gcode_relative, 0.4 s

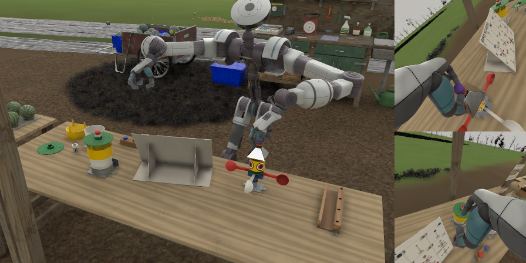R 829 -216 453, 21 30 -93, 82 -57 0, 20, tips 24 30 133, 25 87 135, 8 54 93. L 667 419 270, -1 -2 -100, -94 34 1, 19, tips 24 -31 133, 25 -86 136, 9 -54 91. Base. Camera 2068 1057 1085, -72 -53 -45, -60 80 1

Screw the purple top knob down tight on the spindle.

T1 G91 G1 X0.0 Y0.0 Z0.0 A0.0 B0.0 C0.0 S20.5
T2 G91 G1 X-2.1 Y0.3 Z-0.6 A0.4 B0.4 C33.0 S18.4
T2 M100 (middle) 0.0 0.1 1.1
